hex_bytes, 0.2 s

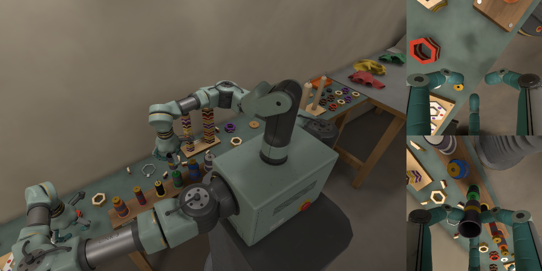R -178 719 613, 0 100 3, -48 2 -88, 30, tips 0 -26 132, 15 8 131, -23 13 132. L -542 831 382, 1 100 0, 100 -1 2, 39, tips 0 28 132, 24 -14 133, -24 -13 132. Base. Camera 924, -5 69 72, 100 7 0

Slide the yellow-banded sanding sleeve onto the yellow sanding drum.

7F981C80E800800800E3C8008008008008008008008008007F47DE8188007FF7F5BAB800800800800800800800800800800800800
